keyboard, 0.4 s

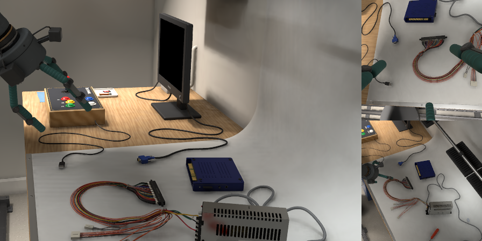R -237 325 1031, 51 78 38, 77 -21 -61, 128. Base. Camera 563, 1 31 95, 100 -4 0

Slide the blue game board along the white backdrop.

B 25 -77 0.1
